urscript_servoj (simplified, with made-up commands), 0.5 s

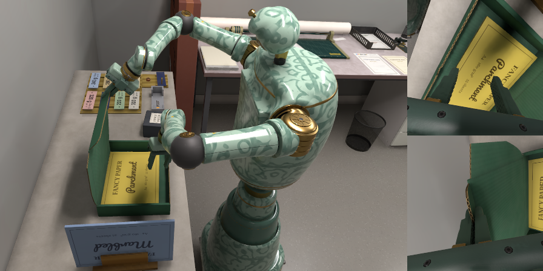R joints 111 29 -105 96 83 -78 9, 621 -123 1149, 68 0 -73, -73 1 -68, 3. L joints 97 16 -112 107 95 -85 49, 432 41 952, 24 3 -97, 92 32 24, 54. Torso joints 384. Base. Camera 436 915 1823, -14 -76 -63, -99 11 9
right: servoj([1.9383, 0.5038, -1.8371, 1.6744, 1.4563, -1.3684, 0.1639])
right: rq_move(249)
left: servoj([1.6847, 0.2819, -1.9618, 1.8617, 1.6530, -1.4758, 0.8620])
left: rq_move(129)
set_torso([0.384])
set_base([0.000, 0.000, 0.0000])

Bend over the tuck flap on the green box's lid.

right: servoj([1.8230, 0.5526, -1.9063, 1.8929, 0.8529, -1.4612, 0.5776])
right: rq_move(245)
left: servoj([1.8201, 0.5485, -1.9540, 1.9106, 1.8588, -1.5001, 0.9609])
left: rq_move(141)
